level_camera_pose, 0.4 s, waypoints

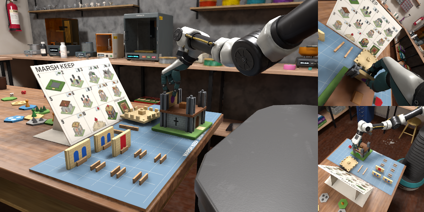R 50 210 939, 3 100 1, -84 2 54, 7, tips 15 35 124, 24 57 126, 6 57 125, -10 43 56, -22 41 51. Base. Camera 357, 0 27 96, 100 0 0
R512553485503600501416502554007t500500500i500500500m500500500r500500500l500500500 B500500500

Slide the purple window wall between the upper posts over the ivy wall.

R512552485503600501416502554008t500498500i500501500m500501500
